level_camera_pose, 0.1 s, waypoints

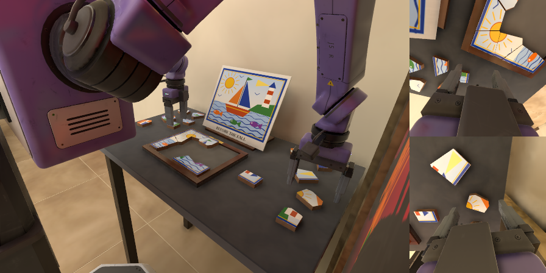R 264 333 420, 0 100 0, 81 0 -59, 94. L -101 316 798, 0 100 0, -54 0 -84, 70. Base. Camera 1179, 1 44 90, 100 -2 0
R566583355500600500581500441094 L475579449500600500446500416070 B500500500

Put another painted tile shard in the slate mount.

R566583355500600500580500441094 L467579467500600500425500434094
